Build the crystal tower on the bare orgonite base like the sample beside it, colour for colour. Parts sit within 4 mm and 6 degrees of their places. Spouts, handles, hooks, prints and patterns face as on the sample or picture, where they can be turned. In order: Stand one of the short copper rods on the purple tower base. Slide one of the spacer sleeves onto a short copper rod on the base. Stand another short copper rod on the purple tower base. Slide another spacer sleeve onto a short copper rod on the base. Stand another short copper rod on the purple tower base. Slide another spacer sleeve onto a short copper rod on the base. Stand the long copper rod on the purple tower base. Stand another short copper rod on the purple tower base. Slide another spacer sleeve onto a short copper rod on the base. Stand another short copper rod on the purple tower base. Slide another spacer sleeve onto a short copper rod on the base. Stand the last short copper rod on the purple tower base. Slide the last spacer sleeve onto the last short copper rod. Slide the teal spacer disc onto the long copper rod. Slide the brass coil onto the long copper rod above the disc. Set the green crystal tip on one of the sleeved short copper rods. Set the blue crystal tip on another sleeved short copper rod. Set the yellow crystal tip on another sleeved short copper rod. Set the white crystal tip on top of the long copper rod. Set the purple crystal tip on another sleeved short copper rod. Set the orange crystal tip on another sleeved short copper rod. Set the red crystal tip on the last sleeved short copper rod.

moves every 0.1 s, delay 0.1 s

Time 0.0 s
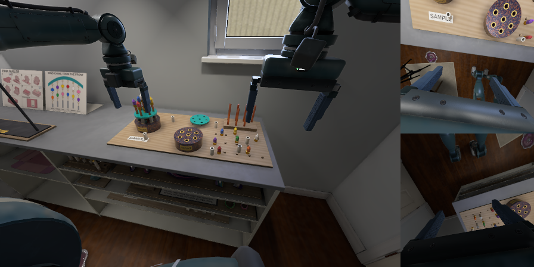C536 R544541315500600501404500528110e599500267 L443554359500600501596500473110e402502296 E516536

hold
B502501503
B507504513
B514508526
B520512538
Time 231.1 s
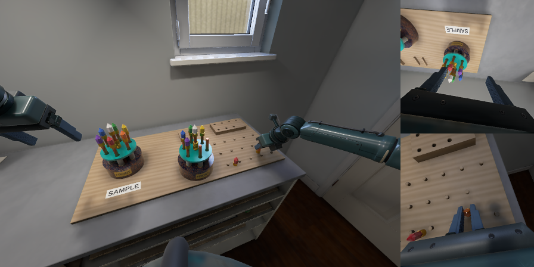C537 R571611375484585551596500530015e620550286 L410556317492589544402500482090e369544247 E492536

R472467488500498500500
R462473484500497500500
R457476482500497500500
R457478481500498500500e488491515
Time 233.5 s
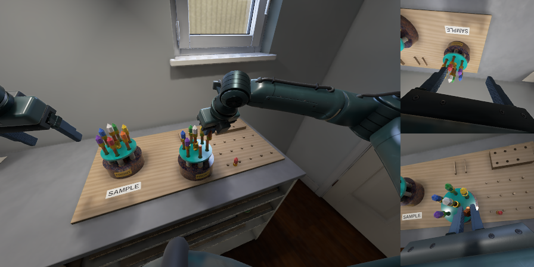C537 R508573352478585548591500541015e592536310 L410556317492589544402500482090e369544247 E492536

R499508502
R500509500
R500509500
R500510500
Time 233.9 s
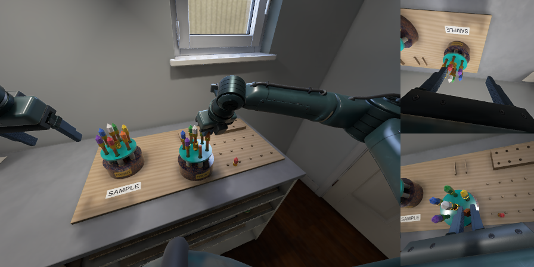C537 R507576354478585549591500541015e591538310 L410556317492589544402500482090e369544247 E492536

R500511500
R500508500
hold
hold
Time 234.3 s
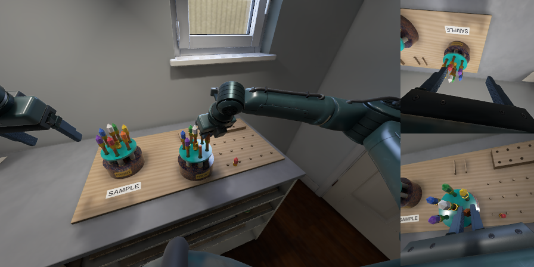C537 R507579354478584549591500541015e591539311 L410556318492589545402500482090e369544247 E492536

R500503500
R500501500
R500500500
R500500500499499500510
R500500500500499500507
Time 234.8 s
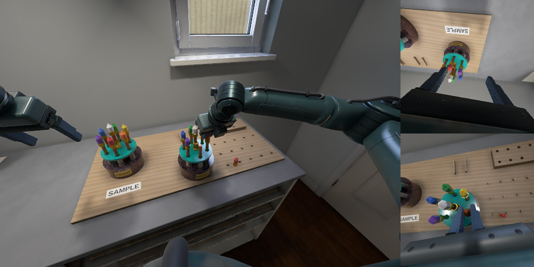C537 R507578354478585549591500541015e591539310 L410556317492589544402500482090e369544247 E492536

R500500500500500500500
hold
hold
hold
R500490500
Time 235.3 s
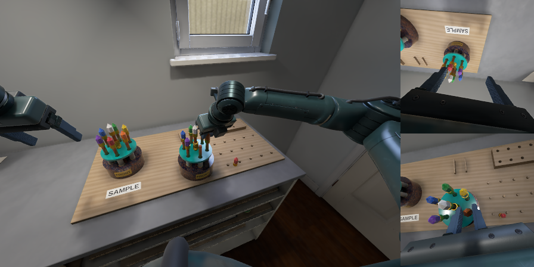C537 R507579353478585548591500541022e591539310 L410556318492589544402500482090e369544247 E492536

R501480500500501500500
R508473501500504500500
R516476503500508500500
R527496505500513500500
